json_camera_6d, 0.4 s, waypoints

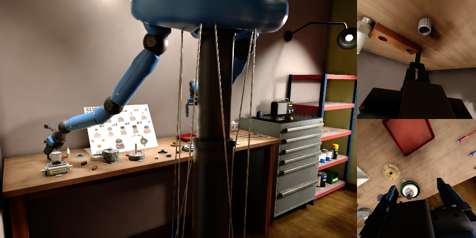R 114 -27 1825, -1 99 15, 97 -2 23, 94. L -746 184 1443, -65 64 41, -43 13 -89, 10. Base. Camera 464, 1 -99 -15
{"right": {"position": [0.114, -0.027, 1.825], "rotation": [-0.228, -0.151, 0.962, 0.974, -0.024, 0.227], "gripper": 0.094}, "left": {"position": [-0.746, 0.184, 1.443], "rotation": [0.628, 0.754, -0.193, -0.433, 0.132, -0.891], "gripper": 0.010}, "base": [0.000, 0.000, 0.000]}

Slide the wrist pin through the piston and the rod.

{"right": {"position": [0.114, -0.027, 1.825], "rotation": [-0.228, -0.151, 0.962, 0.974, -0.024, 0.227], "gripper": 0.094}, "left": {"position": [-0.730, 0.156, 1.429], "rotation": [0.589, 0.724, -0.359, -0.533, 0.014, -0.846], "gripper": 0.000}, "base": [0.000, 0.000, 0.000]}
